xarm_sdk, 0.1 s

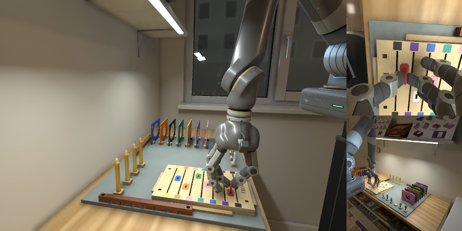R 471 134 69, 3 -1 -100, 97 -23 3, 0, tips 0 -10 175, 30 37 178, 0 12 176, -30 37 178. Base. Camera 652 612 361, -3 -98 -21, -100 3 1
arm.set_servo_cartesian([471.3, 134.1, 69.3, 178.4, 0.0, 76.5])
arm.set_gripper_position(0)
arm.move_thumb(0.0, -9.9, 174.7)
arm.move_index(30.3, 36.6, 178.4)
arm.move_middle(0.0, 11.6, 175.7)
arm.move_ring(-30.3, 36.6, 178.4)
base.move(0.0, 0.0, 0.0)

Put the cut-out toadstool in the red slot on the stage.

arm.set_servo_cartesian([471.9, 134.3, 63.7, 178.4, 0.0, 76.5])
arm.move_thumb(0.0, 2.7, 168.7)
arm.move_index(30.3, 36.7, 178.4)
arm.move_middle(0.0, -2.0, 170.1)
arm.move_ring(-30.3, 36.7, 178.4)
